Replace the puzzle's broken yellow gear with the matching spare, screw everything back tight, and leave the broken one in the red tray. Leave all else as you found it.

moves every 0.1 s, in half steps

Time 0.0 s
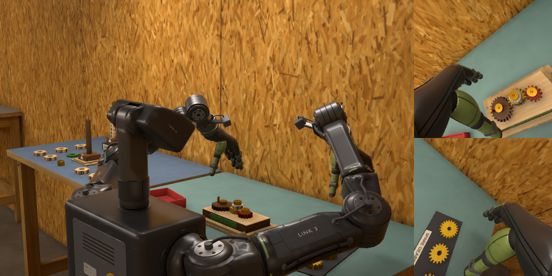C511 R588601585500600500574500567096t515488623i521606624m504606625r487607622l472604602e575593502 L515607651500600500426500433096t515512623i521394624m504394625r487393622l472396602e432600641

R499498498 L499498498
Lm500502500
Li498500500m500519499r500511501l500502501
Li496500500m500544485r500542494l502524507
Li495500500m501554462r502563467l506554496
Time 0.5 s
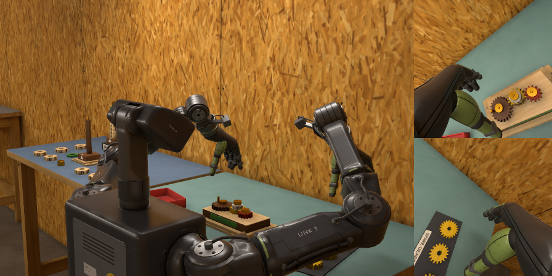C511 R588601585500600500574500567096t515488623i521606624m504606625r487607622l472604602e575593503 L515607651500600500426500433085t515512623i518395624m504429617r487424619l473412608e432600641

Lm502540457r503550448l507560468
Li498500500m502517470l505537455
Lm501504488l501510466
Lm500501494l500500486
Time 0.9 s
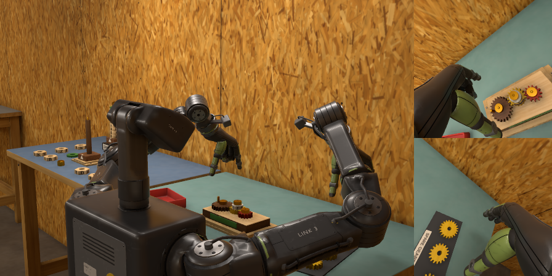C511 R588601585500600500574500567096t515488623i521606624m504606625r487607622l472604602e575593503 L515607651500600500426500433071t515512623i515395624m506457578r490461571l478462564e432600641

Lm500500495r500499495l500499494
hold
Ri501500500r500489501l500498501
Ri502500500m501500500r500458494l502476507
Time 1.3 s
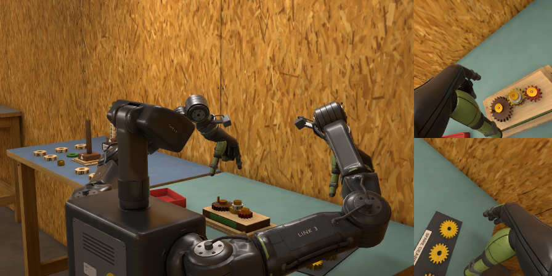C511 R588601585500600500574500567096t515488623i522605624m504606625r487599622l472602604e575593503 L515607651500600500426500433072t515512623i515394624m506457574r490460566l479461560e432600641

Ri502500500m502500500r502437467l506446496
Rm502500500r503451448l507440468
Rl505463455
Rl501490466
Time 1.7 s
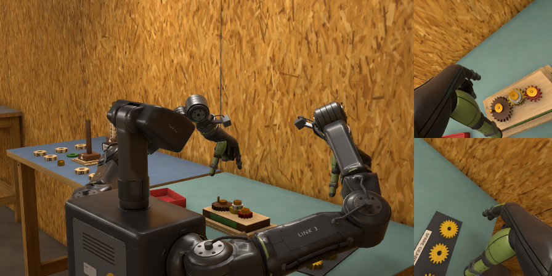C511 R588601585500600500574500567096t515488623i523606624m506606625r490540572l479538570e575593503 L515607651500600500426500433072t515512623i515394624m506457574r490460566l479461560e432600641

Rl500500486
Rr500500495l500501494
R499494496 L499494496
R499484496e500486500 L499484496e500486500
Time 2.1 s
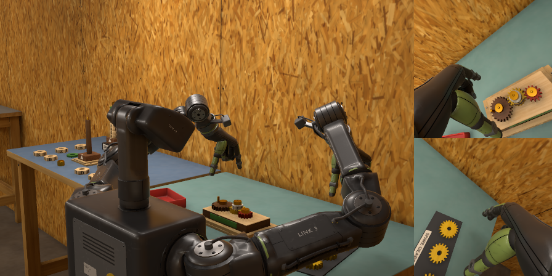C511 R588601585500600500574500567096t515488623i523606624m506606625r490540567l479539560e575593503 L515606651500600500426500433072t515512623i515394624m506457574r490460566l479461560e432599641

R499470498e500472500 L499470498e500472500
R499458498e501462502 L499458498e502462499
R499452498e499456502 L499450498e504456499
R499448498e497454503 L499446498e504454499
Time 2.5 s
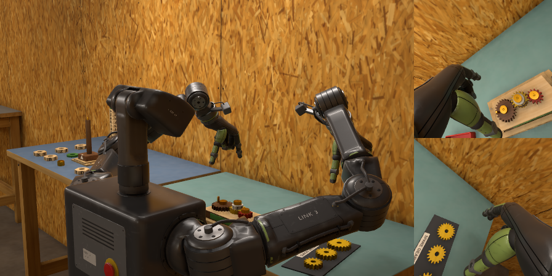C511 R588591585500600500574500567096t515488623i523606624m506606625r490540566l479539560e575585503 L515596651500600500426500433072t515512623i515394624m506457574r490460566l479461560e432591641

R497456497e499462502 L499456496e502462499
R497460497e501464502 L499460496e502464499
R499460498e500462500 L499460498e500464500
R501460498e500460500 L499458498e502462499
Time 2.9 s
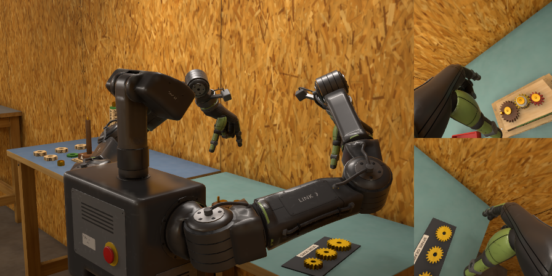C511 R588582585500600500574500567096t515488623i523606624m506606625r490540566l479539560e575576503 L515587651500600500426500433072t515512623i515394624m506457574r490460566l479461560e433582641

R499462498e500464500 L499462498e500464500
R499462496e501464502 L499462498e500464500
R497460497e501464502 L499460498e500462500
R499458498e501462502 L499458496e500462500
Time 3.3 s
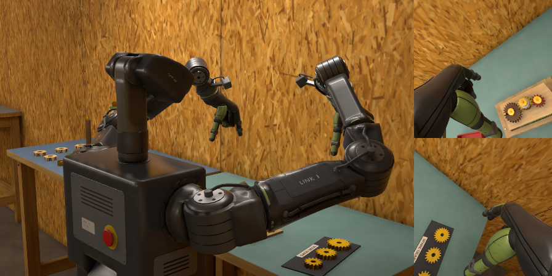C511 R588575585500600500574500567096t515488623i523606624m506606625r490540566l479539560e575568503 L515580651500600500426500433072t515512623i515394624m506457574r490460566l479461560e433574641

R499456498e501458502 L497456497e500460500
R499460498e500460500 L498460499e500460500
R499468496e501466498 L499468498e498466501
R499480496e502480499 L499480496e498478501
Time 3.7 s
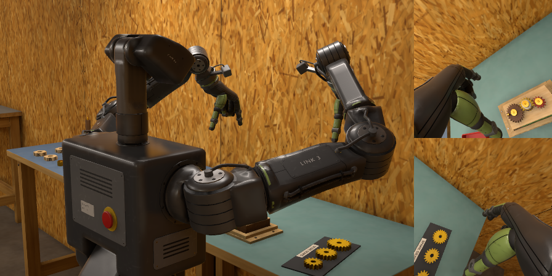C511 R588566585500600500574500567096t515488623i523606624m506606625r490540566l479539560e575559503 L515571651500600500426500433072t515512623i515394624m506457574r490460566l479461560e432565641

Re501492504
hold
hold
hold
hold
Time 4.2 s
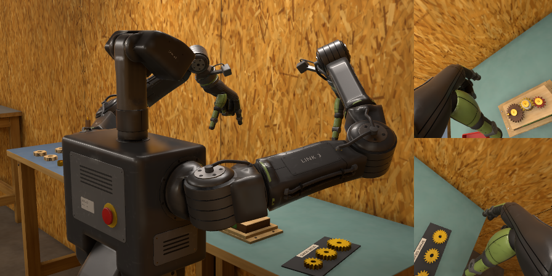C511 R588566585500600500574500567096t515488623i523606624m506606625r490540566l479539560e575558502 L515571651500600500426500433072t515512623i515394624m506457574r490460566l479461560e432564641

B501502500
B503508500
B507518500
B512529500
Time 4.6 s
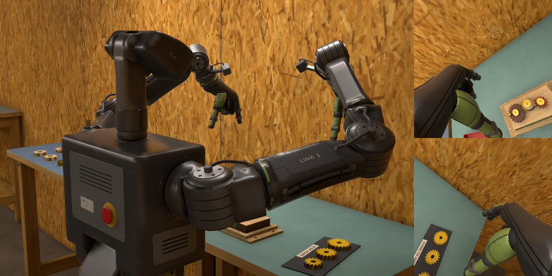C511 R587566587500600501574500567096t515488623i523606624m506606625r490540566l479539560e574558506 L514571653500600500426500433072t515512623i515394624m506457574r490460566l479461560e431564645

B516538500
B519546500
B521552500
B522555500
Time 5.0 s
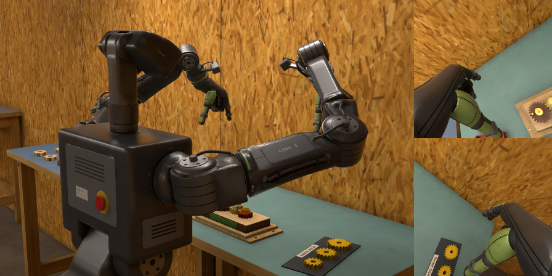C511 R579566609500600500574500567096t515488623i523606624m506606625r490540566l479539560e567558527 L506571675500600500426500433072t515512623i515394624m506457574r490460566l479461560e423564665

B523556500
B523557499
B522554499
B520550500
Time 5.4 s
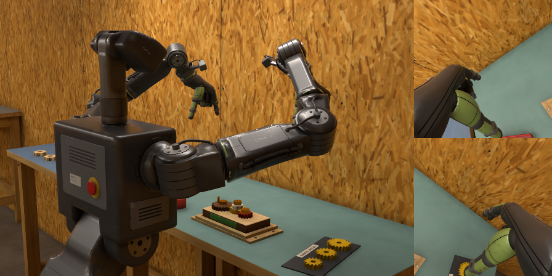C511 R570566634500600500574500567096t515488623i523606624m506606625r490540566l479539560e558558551 L497571700500600500426500433072t515512623i515394624m506457574r490460566l479461560e414564690

B517543500
B514535500
B511526500
B507516500
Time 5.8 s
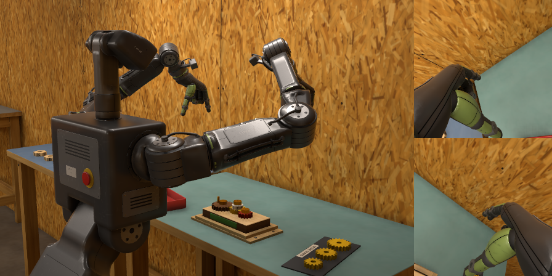C511 R564566651500600500574500567096t515488623i523606624m506606625r490540566l479539560e552558567 L491571717500600499426500433072t515512623i515394624m506457574r490460566l479461560e409564707

hold
hold
hold
hold
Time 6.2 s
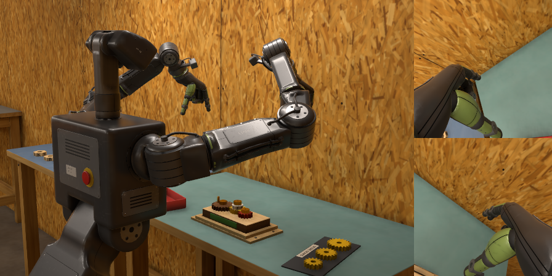C511 R564566651500600500574500567096t515488623i523606624m506606625r490540566l479539560e551558569 L491571717500600500426500433072t515512623i515394624m506457574r490460566l479461560e408564708

hold
hold
hold
R499498496
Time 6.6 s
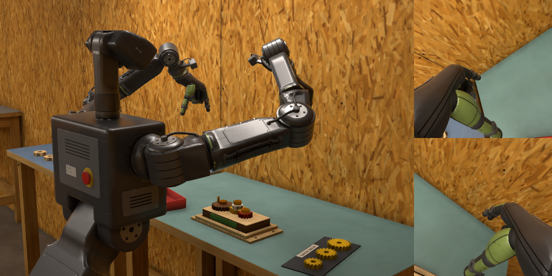C511 R564566652500600500574500567096t515488623i523606624m506606625r490540566l479539560e551558569 L491571718500600500426500433072t515512623i515394624m506457574r490460566l479461560e408564708

hold
hold
R502504485500502500500t500506501i500491501m500493500 L504506486500504500500t500494502i500506502
R504514472500504500500t500512501i500485501m500488500 L511516474500508500500t500488502i500511502
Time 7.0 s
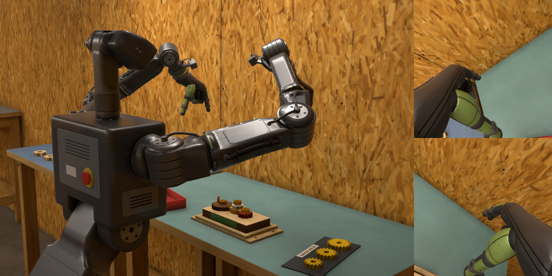C511 R564566651500600500574500567096t515489623i523603625m506605625r490540566l479539560e552558568 L491572717500600500425500434070t515511623i515396624m506457574r490460566l479461560e408564708

R509526447502506499500t500514501i500487500m500488500 L519530453500514500500t500489501i500512501
R514536427502510499500t500512500i501496500m500488500 L528542433500520500500t500489499i500511497
R517542416500512500500t500505500i501496500m500495500 L533548423500524500500t500492494i500510491
R517544411500512500500i500499500m501500500 L535550421500526500500t500490489i501513483
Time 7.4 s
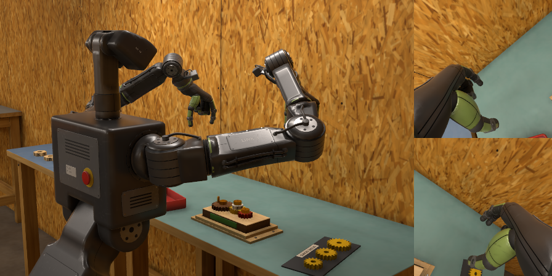C511 R567574637501600501579499561071t515505624i524590625m506590625r490540566l479539560e555565554 L497581704500600500416500445045t515495623i515413622m506457574r490460566l479461560e411569709

R515544412500512500500t500505500i500495500m500499500r500500499l500500499 L531552424500524500500t501489484i501510486
R515544412499512498500t500501500i500499500m500499500r500501500 L533554423500524500500t501489487i501509492
R516544414499512498500t500506500i500497500m500496500r500500499 L533552423500526500500t500492493i500503498e530522497
R515544416500512500500t500499500i500501500m500498500r500500501l501500500 L531552424500526500500t499497497i500504499
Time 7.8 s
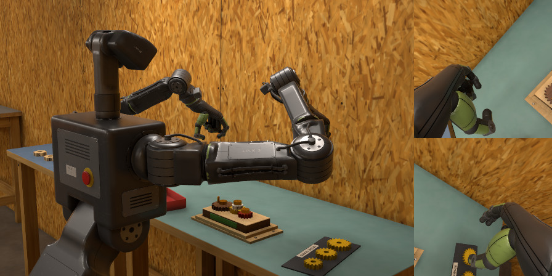C511 R571585617502600501584497554066t515507624i524587625m506589625r490540566l478539559e555571534 L505593687499600500407500462026t516482607i517426608m506457574r490460566l479461560e417574708

R514544414500512500500 L531552424499524498500t500499499i500501499
R514544414500512500500 L531554424498524499500t500498499i500503499m500500499r500500499l500500499
R514542414500512500500 L532552426498526501500t501497500i500501500m500500501r499500500
R515542416499512498500 L532552426500526500500t500498500i500502500m500499500r500500499
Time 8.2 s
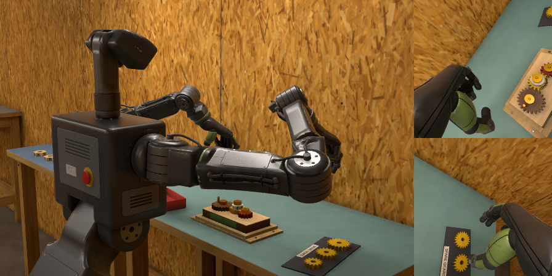C511 R575595598502600502589497546067t515506624i524588625m506588625r490540567l479539559e549575514 L512605670499600500402499481022t516480606i517428607m506457574r490460566l478461559e426581706

R515542418499512498500r500500499 L531552424499524498500i500500501m500500501r500500501
R513538425500512500500 L530552426499524498500l501500500e544526480
R508528443502508499500 L529552429500524500500i500499500
R502516466499506498500 L526546434500522500500
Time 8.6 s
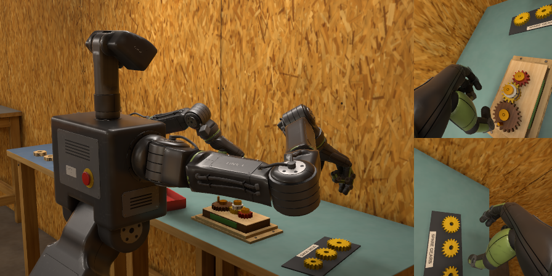C511 R578604582503600502592496539067t515506624i524588625m506588625r490540566l479539559e539576499 L520617653499600500400499500021t516478606i517428608m506456575r490460567l479461559e437587701

R500506485 L521532452499516498500
R498500499500500500500 L512522471499510498500
hold
L497500497
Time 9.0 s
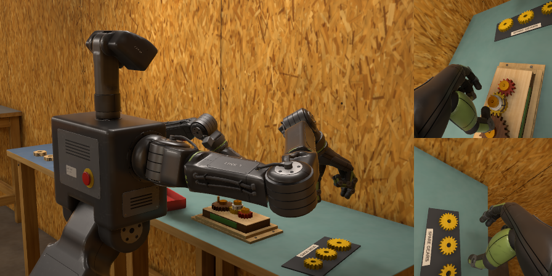C511 R578605581504600502593496537067t515506624i524588625m506588625r490540566l479539559e537575497 L523623646500600500400500508021t516478606i517428608m506457575r490460567l479461559e442590698

R498496499
hold
hold
hold
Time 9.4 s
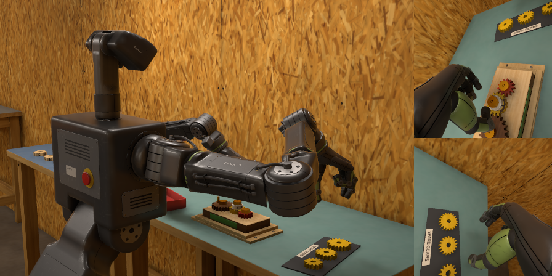C511 R578605580504600502593496537067t515506624i524588625m506588625r490540566l479539559e537575497 L523623645500600500400500508021t516478606i517428608m506457575r490460567l479461559e442590698

R496496501 L496496501
R494494502
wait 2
L496498501
hold
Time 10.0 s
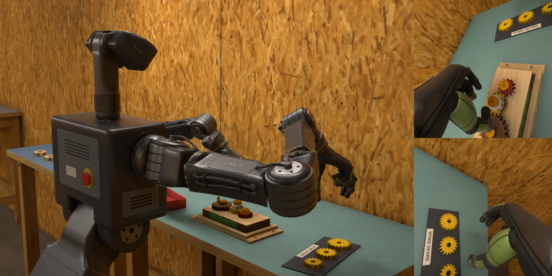C511 R578604581504600502593496537067t515506624i524588625m506588625r490540566l479539559e537575497 L523622646500600500400500508021t516478606i517428608m506457575r490460567l479461559e441590698

L496498501500508500500
L498500501500522500500
L500506500500542500500
L498512501500568500500
